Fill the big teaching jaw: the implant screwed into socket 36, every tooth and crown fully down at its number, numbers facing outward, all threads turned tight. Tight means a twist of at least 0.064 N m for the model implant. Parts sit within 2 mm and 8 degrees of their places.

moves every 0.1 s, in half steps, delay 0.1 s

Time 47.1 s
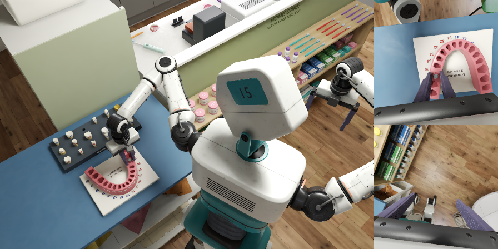C553 R624740434500600500584500446128e655685366 L428795427500600499429499429025e474714486

L500500500500478500500
hold
hold
L500500500500456500500
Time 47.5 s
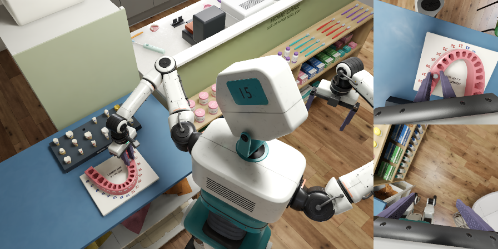C553 R624740434500600500584500446128e655685366 L428795427500600500452500413025e473714486

L500500500500412500500
L500500500500396500500e497512500
L500500500500402500500
L500500500500438500500
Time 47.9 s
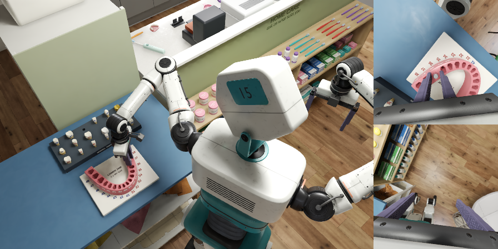C553 R624740434500600500584500446128e655685366 L428795427500600500501500400025e473716486

L500500500501478499500
L500500500
hold
L500500500500500500492
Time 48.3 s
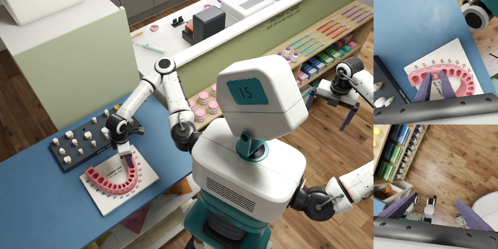C553 R624740434500600500584500446128e655685366 L428795427501600500529500404025e473716486

hold
L500500500
hold
L500500500500502500493
hold
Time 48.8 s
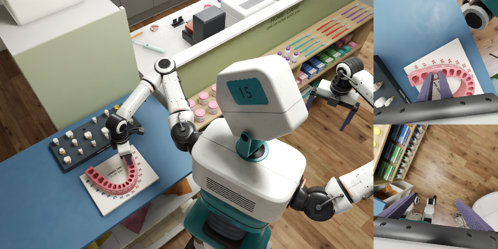C553 R624740434500600500584500446128e655685366 L428795427501600500529500404017e473716486

L500500500500508500500
L500500500500544500500
L500500500500584500494
L500500500500602500500
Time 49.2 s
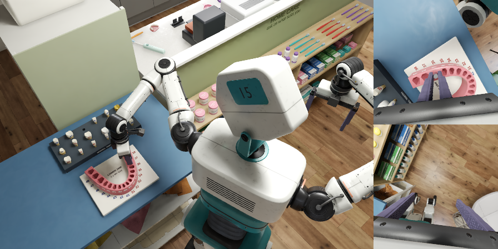C553 R624740434500600500584500446128e655685366 L428795427501600500506500400014e473715486

L500500500500604500500
L500500500500606500500
L500500500500606500500
L500500500500606500500e504498501
